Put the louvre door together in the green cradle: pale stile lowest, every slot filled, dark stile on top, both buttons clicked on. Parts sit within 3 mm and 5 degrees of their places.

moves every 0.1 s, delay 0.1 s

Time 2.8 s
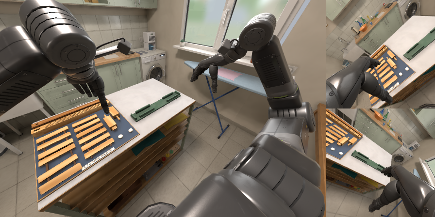C541 R544557355500600499442500582096t515488623i521606624m504606625r487607622l472604602e607564312 L448556324500600500557500418096t515512623i521394624m504394625r487393622l472396602e403540263 E465540

B507470448
B505478461
B503489479
B502495489
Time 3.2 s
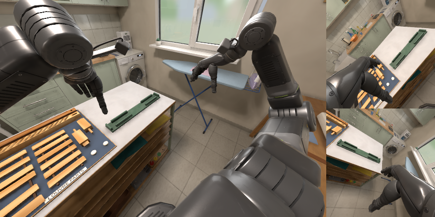C541 R542557354499600499442500582096t515488623i521606624m504606625r487607622l472604602e605563311 L446556322500600500558500418096t515512623i521394624m504394625r487393622l472396602e399540261 E465540

B505493483
B510484467
B515475450
B518469441
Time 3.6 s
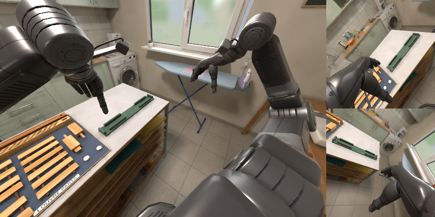C541 R543556356500600500442500582096t515488623i521606624m504606625r487607622l472604602e608564314 L448556324500600500557500418096t515512623i521394624m504394625r487393622l472396602e404540265 E465540

B519467438
B517471445
B513477455
B508486471
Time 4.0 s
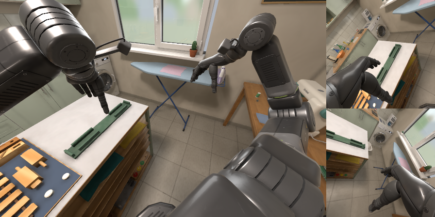C542 R543558354499600499442501582096t515488623i521606624m504606625r487607622l472604602e606563310 L447556323500600499557500418096t515512623i521394624m504394625r487393622l472396602e401540261 E465540

B503494487
B505496487
B512490473
B520482455
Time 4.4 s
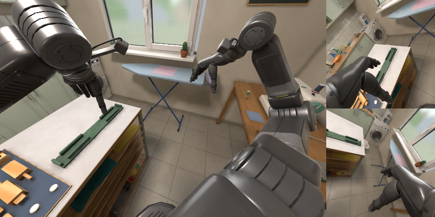C541 R543556355500600500442500582096t515488623i521606624m504606625r487607622l472604602e607563315 L447555323500600501558500418096t515512623i521394624m504394625r487393622l472396602e402541265 E465540

B525477444
B527475439
B526476441
B521480451
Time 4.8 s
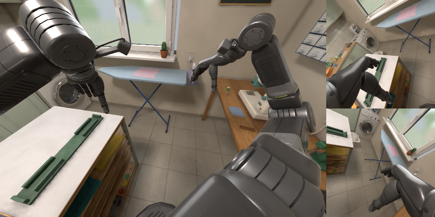C541 R543558355500600499442501582096t515488623i521606624m504606625r487607622l472604602e606564311 L448556323500600499557499418096t515512623i521394624m504394625r487393622l472396602e402540261 E465540

B515486465
B507493483
hold
hold
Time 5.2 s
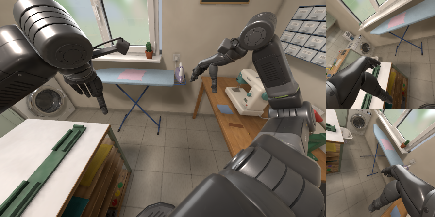C541 R542557354500600500442500582096t515488623i521606624m504606625r487607622l472604602e606563311 L447556322500600500558500418096t515512623i521394624m504394625r487393622l472396602e401540261 E465540

hold
hold
hold
hold
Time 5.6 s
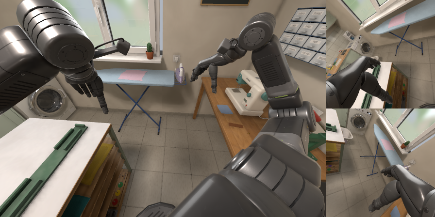C541 R543557355500600500442500582096t515488623i521606624m504606625r487607622l472604602e606564312 L448556323500600500557500418096t515512623i521394624m504394625r487393622l472396602e402540263 E465540

hold
hold
L499499498
E511501
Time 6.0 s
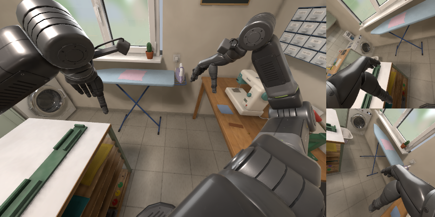C541 R543557355500600500442500582096t515488623i521606624m504606625r487607622l472604602e606563312 L447556323500600500558500418096t515512623i521394624m504394625r487393622l472396602e402540263 E465540

E533503
E563506
E594509
R499499499 E622512
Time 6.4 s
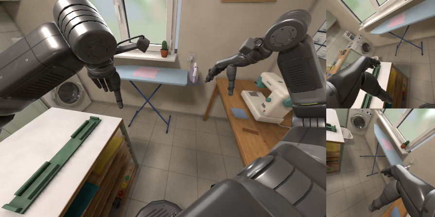C543 R570557343500600500462500592096t515488623i521606624m504606625r487607622l472604602e622563287 L470555333500600500538500408096t515512623i521394624m504394625r487393622l472396602e412540283 E477541

E643514
E654515
E657515
E650514
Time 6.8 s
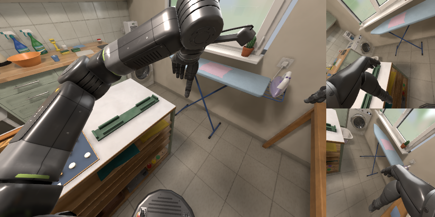C546 R624555278500600500524500597096t515488623i521606624m504606625r487607622l472604602e633562202 L538554330500600500475500403096t515512623i521394624m504394625r487393622l472396602e462538325 E514545

E634513
E610511
E579508
E545504
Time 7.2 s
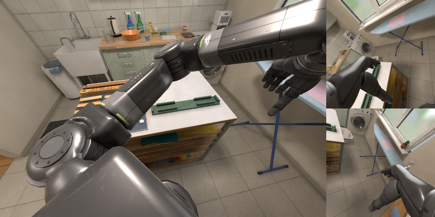C549 R632554210500600500569500572096t515488623i521606624m504606625r487607622l472604602e602561140 L583553298500600500431500428096t515512623i521394624m504394625r487393622l472396602e515538331 E544548

hold
hold
hold
hold
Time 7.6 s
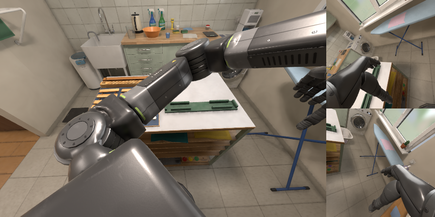C549 R631554201500600500574500567096t515488623i521606624m504606625r487607622l472604602e596561133 L588553292500600500426500433096t515512623i521394624m504394625r487393622l472396602e522537330 E548548

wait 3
Lr500502501
Li501500500m501500500r500525500l501510505
Li502500500m502500500r501555484l504540505
Li502500500r502559458l507562483
Lr502538446l506552457
Lr502513462l503524456
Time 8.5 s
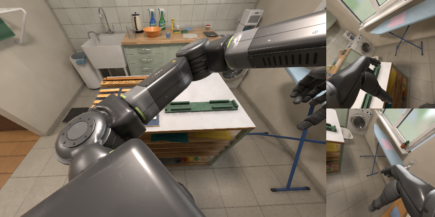C549 R631554201500600500574500567096t515488623i521606624m504606625r487607622l472604602e596561133 L588553292500600500426500433096t515512623i523394624m506394625r489455593l477450598e522537330 E548548

Ll500502474
Lr500499497l500500493
L499497502t500497501i501506501m500503500r500499499l500499496
L501490509498499500500t500491501i501512501m500509500e495489502
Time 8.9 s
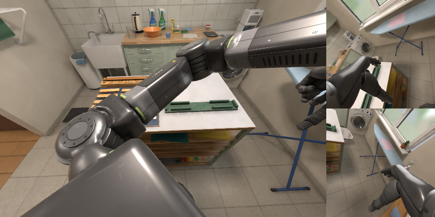C549 R631554201500600500574500567096t515488623i521606624m504606625r487607622l472604602e596561133 L588553292500600500426500433096t515512623i523395624m506394625r490460567l478462562e522537330 E548548

L504485520496498500500t500489501i500514501m500512500r500500499e488480506
L506489538492497501500t500489500i500512500m500512500e478479514
L507498553489495501500t500488500i500511500m500512500e472487520
L506507561488494500500t500488500i500511500m500512500e473500522
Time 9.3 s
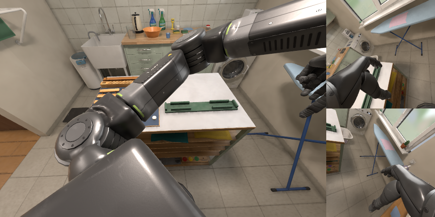C549 R631554201500600500574500567096t515488623i521606624m504606625r487607622l472604602e596560133 L590549302498600493428494431075t515499624i524411626m506408625r490460566l478461560e514531336 E548548

L504514560489494499500t500486500i500511500m500512500e478512520
L500520559491494499500t500488500i500506500m500512500
L497522558492494498500t500491500i500505500m500505500
L493523556493494498500t500497500i500504500m500505500
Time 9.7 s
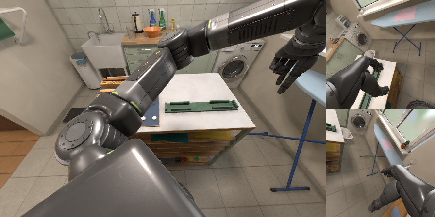C549 R631554201500600500574500567096t515488623i521606624m504606625r487607622l472604602e596561133 L592555324500598478434484427046t515484624i524423626m506423625r490460566l478461559e506537343 E548548

L490525556494493498500t500498500i500503500
L486526554495493498500t500496499i500503499m500504499
L484527553496493498500t501484497i499509498m500509498r500500497l501500498
L481527552497493498500t500497500i500502500m500502500r500501500l501500500
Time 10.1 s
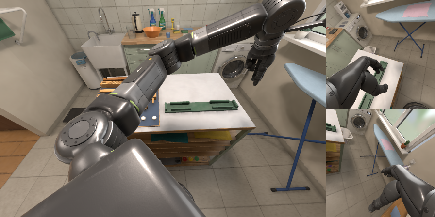C549 R631554201500600500574500567096t515488623i521606624m504606625r487607622l472604602e596561133 L588566346505595470440479423037t515479624i524427625m506427625r490460566l478461559e497546349 E548548

L479526550497493499500t500504501i500497501m501498501r500500501
L476527549498493499500
L474527548499493499500
L472527546499493498500m500499500
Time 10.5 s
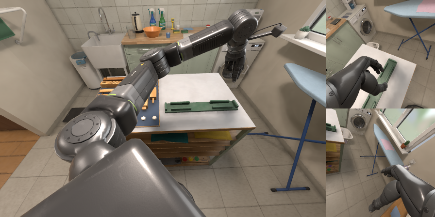C549 R631554201500600500574500567096t515488623i521606624m504606625r487607622l472604602e596561132 L581577366509594467447477418038t515479624i524427626m507427625r490460566l479461559e487553352 E548548

L470526545499493498500
L467526544500493499500
L466525543501494500500
L464526542501493500500e473508503
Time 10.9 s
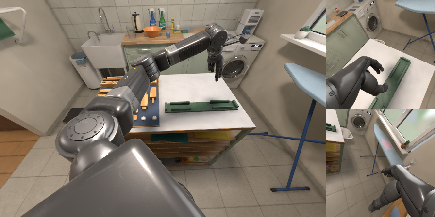C549 R631554201500600500574500567096t515488623i521606624m504606625r487607622l472604602e596561132 L569587383514594468455477414039t515480624i524426626m507426625r490460566l479461559e477558354 E548548

L462525540502493500500
L459524539502493500500
L458522537503494500500
L457522536503494500500
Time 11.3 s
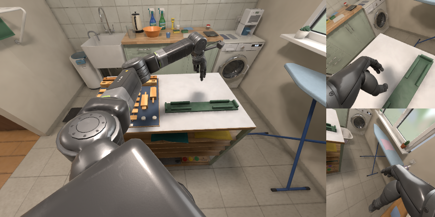C549 R631554201500600500574500567096t515488623i521606624m504606625r487607622l472604602e596561132 L554597400516594471463479410039t515480624i524426626m507426625r490460566l479461559e467561355 E548548

L456521534503494501500
L454520533503494502500
L453519532503493502500e475500497
L451518530504493502500e475500497
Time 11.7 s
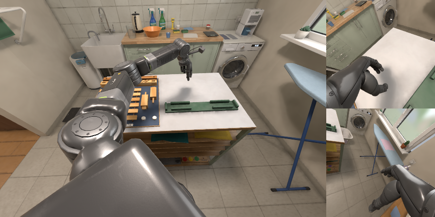C549 R631554201500600500574500567096t515488623i521606624m504606625r487607622l472604602e596561132 L537606413517596476471482406039t515480624i524426626m507426625r490460566l479461559e457563354 E548548

L450517529504494502500
L450516527505495502500
L449514527505494502500
L448513525505494503500
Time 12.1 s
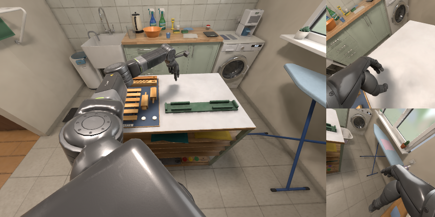C549 R631554201500600500574500567096t515488623i521606624m504606625r487607622l472604602e596561132 L517613425516597483479487403039t515480624i524426626m507426625r490460566l479461559e448565353 E548548

L447511523505495504500
L446510521505495504500
L445508520505495504500
L445507519506495504500
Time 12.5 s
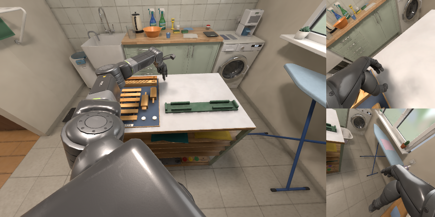C549 R631554201500600500574500567096t515488623i521606624m504606625r487607622l472604602e596561132 L496618435513599491487493401039t515480624i524426626m507426625r490460566l479461559e440565351 E548548

L445506518506495505500
L444505516506495505500
L443503515506495505500
L443501513506495505500
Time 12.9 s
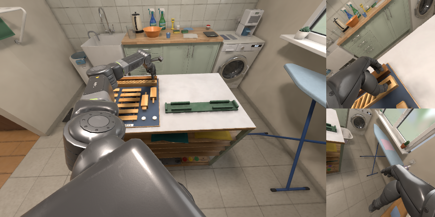C549 R631554201500600500574500567096t515488623i521606624m504606625r487607622l472604602e596561132 L473621442507600499494500400039t515480624i524426626m507426625r490460566l479461559e433564348 E548548

L443500512506495506500
L443498511506496507500
L443497510506496507500
L444498508506496507500
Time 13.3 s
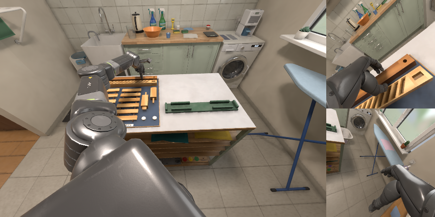C549 R631554201500600500574500567096t515488623i521606624m504606625r487607622l472604602e597561132 L450621448498600508499508400039t515480624i524426626m507426625r490460566l479461559e427562345 E548548

L447498506506496506500
L459501504505497505500
L473503502503498504500
L488503501
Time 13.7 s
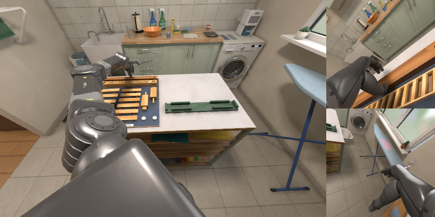C549 R631554201500600500574500567096t515488623i521606624m504606625r487607622l472604602e597561132 L431621450490598515503515401039t515480624i523426626m507426625r490460566l479461559e424561344 E548548

hold
hold
hold
hold
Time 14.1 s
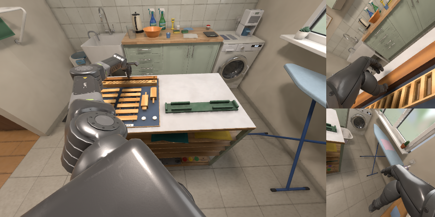C549 R631554201500600500574500567096t515488623i521606624m504606625r487607622l472604602e597561132 L428622451489598515504516401039t515480624i524426626m507426625r490460566l479461559e424561343 E548548

hold
hold
L502498500
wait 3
L502504500
L502508501
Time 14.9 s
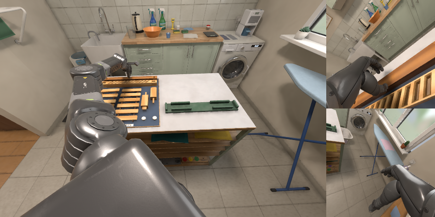C549 R631554201500600500574500567096t515488623i521606624m504606625r487607622l472604602e597561132 L429622451489598515504516401039t515480624i523426626m507426625r490460566l479461559e424562344 E548548

L502510501
L502508501
L501504500
L501501500
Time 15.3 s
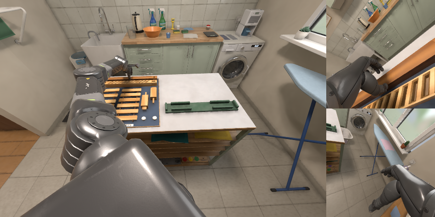C549 R631554201500600500574500567096t515488623i521606624m504606625r487607622l472604602e597561132 L429625451489598515504516401039t515480624i523426626m507426625r490460566l479461559e425563344 E548548

L500500503
L500500506
L500500509t499500500
L501499508t499498500
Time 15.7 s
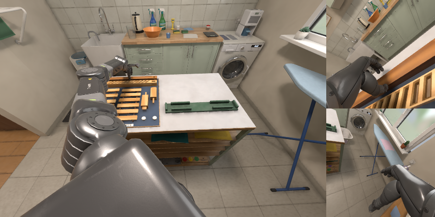C549 R631554201500600500574500567096t515488623i521606624m504606625r487607622l472604602e597561133 L429625453489598515504515401041t515482625i523426626m507426625r490460566l479461559e428565346 E548548

L501495502499500499500
L501491494498500499500
L499491483496500497500
L499494474495501496500
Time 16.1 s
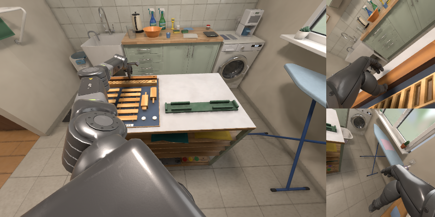C549 R631554201500600500574500567096t515488623i521606624m504606625r487607622l472604602e597561132 L429623451491599512504512401039t515480625i524426626m507426625r490460566l479461559e426563344 E548548

L499497470493501495500
L500498470493501495500
L501499473493500495500
L501499478494500496500
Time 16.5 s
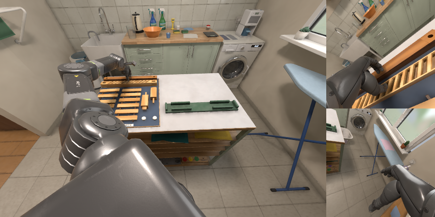C549 R631554201500600500574500567096t515488623i521606624m504606625r487607622l472604602e597561132 L429622439498600504503504400039t515480625i524426626m507426625r490460566l479461559e416555339 E548548

L501499487496500497500
L501499495
hold
hold
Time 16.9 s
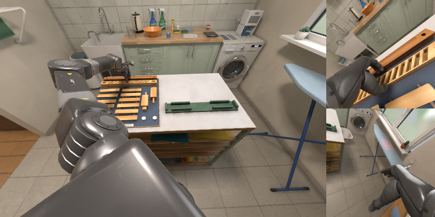C549 R631554201500600500574500567096t515488623i521606624m504606625r487607622l472604602e597561132 L429623436500600500504500400039t515480625i524426626m507426625r490460566l479461559e414553337 E548548

hold
Lt500505500i500495500m500495500
hold
hold
Li500499500
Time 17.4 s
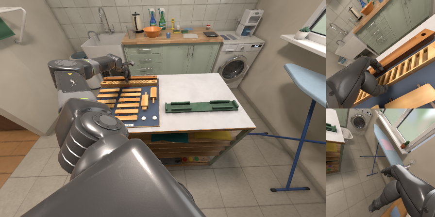C549 R631554201500600500574500567096t515488623i521606624m504606625r487607622l472604602e597561132 L429623436500600500504500400047t514484625i524422626m507422625r490460566l479461559e414553338 E548548

L501502499
L501508498
L501514498
L502516499
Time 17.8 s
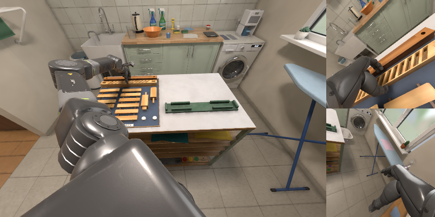C549 R631554201500600500574500567096t515488623i521606624m504606625r487607622l472604602e597561132 L429626435500600500504500400048t514485625i524422626m507421625r490460566l479461559e414554338 E548548

L501515500
L501514500
L501511499
L501511499
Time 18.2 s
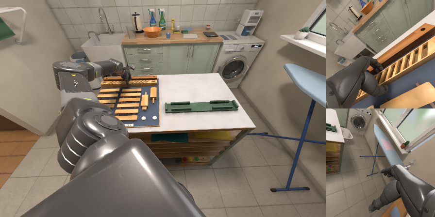C549 R631555201500600500574500567096t515488623i521606624m504606625r487607622l472604602e596561133 L429629436501600502504502400048t514485625i524422626m507422625r490460566l479461559e415555339 E548548

hold
Lm499500501
hold
Lt501496500i500503500m499501501
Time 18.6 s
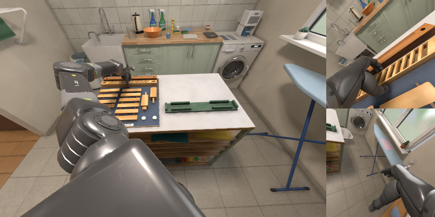C549 R631555201500600500574500567096t515488623i521606624m504606625r487607622l472604602e596561133 L429629436500600503504503400048t514485625i524422626m507423625r490460566l479461559e415555339 E548548

Lt501494500i500505500m500504501
Li500505500
Lt500495500i500506500m500504501
Lt500496500i500506500m500499500
